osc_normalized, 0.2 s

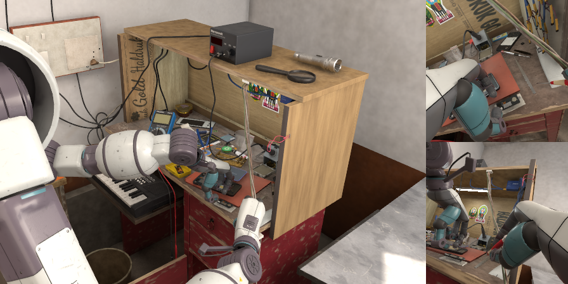R 668 -167 831, 61 61 -50, 57 11 82, 0, tips 21 43 153, 24 70 155, 9 56 79. L 689 -20 787, 4 -12 -99, -98 -21 -1, 12, tips 24 -35 133, 26 -81 135, 9 -54 93. Base. Camera -74 -853 1592, 58 66 -47, 76 -65 3

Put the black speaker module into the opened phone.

[0.000, 0.000, 0.000, 0.000, 0.000, 0.000, 1.00, 0.000, 0.000, 0.000, 0.000, 0.000, 0.000, 0.000, 0.000, 0.000, 0.018, -0.060, -0.019, 0.000, 0.000, 0.000, 0.79, 0.000, 0.000, 0.000, 0.000, 0.000, 0.000, 0.000, 0.000, 0.000, 0.000, 0.000, 0.000]
